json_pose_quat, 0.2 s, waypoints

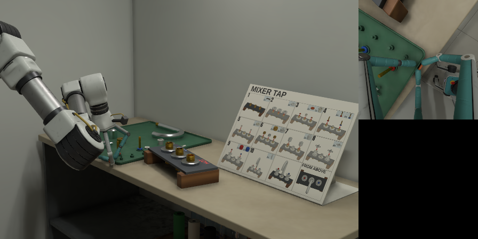R 366 -384 -13, 20 -11 -97, -85 48 -23, 17, tips 0 -13 165, 14 8 167, -14 8 167. Base. Camera -1182 -1190 571, 91 34 -24, 35 -94 1
{"arm": {"position": [0.366, -0.384, -0.013], "rotation": [0.060, -0.502, 0.857, -0.101], "gripper": 0.017, "thumb": [0.000, -0.013, 0.165], "index": [0.014, 0.008, 0.167], "middle": [-0.014, 0.008, 0.167]}, "base": [0.000, 0.000, 0.000]}

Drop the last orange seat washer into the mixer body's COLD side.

{"arm": {"position": [0.366, -0.384, -0.009], "gripper": 0.019, "thumb": [0.000, -0.016, 0.168], "index": [0.014, 0.008, 0.168], "middle": [-0.014, 0.008, 0.168]}}
